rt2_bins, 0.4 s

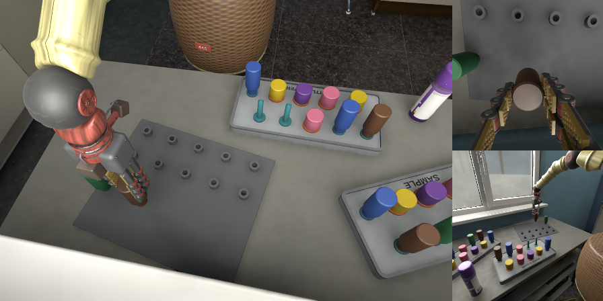R 785 102 148, 2 0 -100, -11 99 0, 42. Base. Camera 932 406 711, -46 -22 -86, -37 93 -4

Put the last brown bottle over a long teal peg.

0 63 161 145 127 128 135 176 128 128 128
